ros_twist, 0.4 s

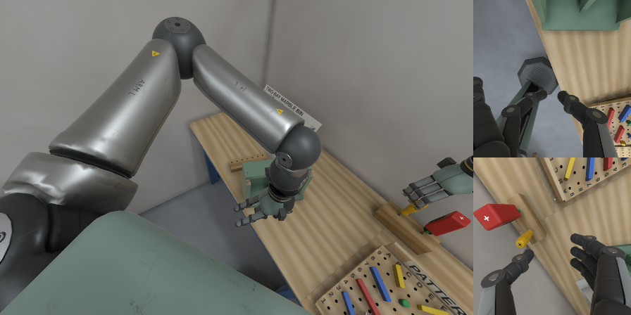R 603 -395 274, -1 0 -100, -53 85 1, 59, tips 0 -39 145, 23 38 146, 0 38 146, -23 38 146. L 353 26 249, 0 1 -100, 50 -86 -1, 16, tips 0 18 145, 23 -103 129, 0 -16 147, -23 -102 129. Base. Camera 125 31 776, 57 28 -77, 43 -90 0

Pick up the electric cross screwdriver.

right_twist: {linear: {x: 0.017, y: -0.245, z: 0.008}, angular: {x: -0.01, y: 0.00, z: 0.68}}
right_gripper: {position: 0.060}
right_thumb: {thumb_x: 0.000, thumb_y: 0.000, thumb_z: 0.000}
right_index: {index_x: 0.000, index_y: 0.000, index_z: 0.000}
right_middle: {middle_x: 0.000, middle_y: 0.000, middle_z: 0.000}
right_ring: {ring_x: 0.000, ring_y: 0.000, ring_z: 0.000}
left_twist: {linear: {x: 0.000, y: 0.000, z: 0.000}, angular: {x: 0.00, y: 0.00, z: 0.00}}
left_gripper: {position: 0.016}
left_thumb: {thumb_x: 0.000, thumb_y: 0.000, thumb_z: 0.000}
left_index: {index_x: 0.000, index_y: 0.000, index_z: 0.000}
left_middle: {middle_x: 0.000, middle_y: 0.000, middle_z: 0.000}
left_ring: {ring_x: 0.000, ring_y: 0.000, ring_z: 0.000}
cmd_vel: {linear: {x: 0.000, y: 0.000}, angular: {z: 0.000}}
